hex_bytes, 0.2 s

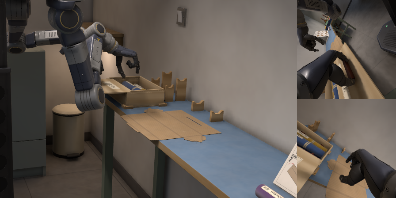R -56 398 1894, 24 97 10, 89 -26 38, 30, tips 15 15 124, 15 77 125, 6 43 74, -10 40 66, -21 39 60. L -220 484 2068, 34 94 9, -30 2 95, 68, tips 16 -6 125, 23 -83 126, 6 -95 126, -10 -43 56, -22 -42 51. Base. Camera 580, 1 26 97, 100 -5 0

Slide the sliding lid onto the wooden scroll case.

800800800800800800AEC8008008008008008008008008008008008008008008006DE8288807F97DD80E725800800800800800800800800800800800800800800800800800800
